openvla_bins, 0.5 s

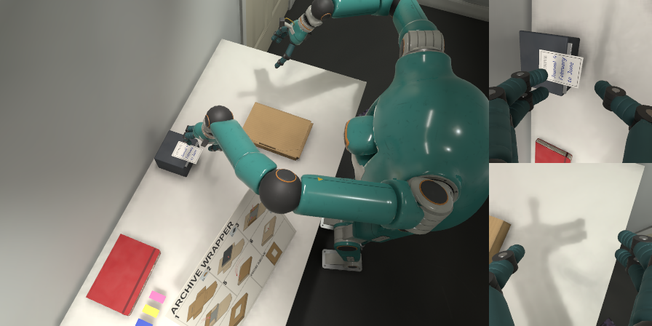R 121 -408 1423, -55 37 75, 0 -90 44, 105, tips 0 -62 145, 12 60 147, -12 60 147. L -138 -62 1233, -31 22 92, 90 39 20, 52, tips 0 36 146, 12 -33 147, -12 -33 147. Base. Camera 1239, -2 -44 -90

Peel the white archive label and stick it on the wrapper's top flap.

128 128 128 128 128 128 214 128 128 128 128 128 128 128 128 128 111 132 123 112 126 139 68 128 121 127 128 134 128 128 134 128 128 128 128
